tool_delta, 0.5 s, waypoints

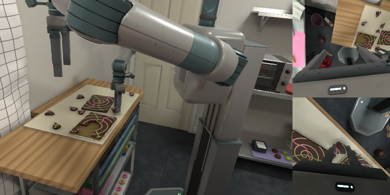R -119 585 1151, 0 100 0, 35 0 -94, 46. L -265 222 708, 0 100 0, -14 0 99, 128. Base. Camera 634, 4 40 92, 100 -10 0

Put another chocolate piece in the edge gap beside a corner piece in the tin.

R409555487500500602496 L500500500500500500500 B500500500
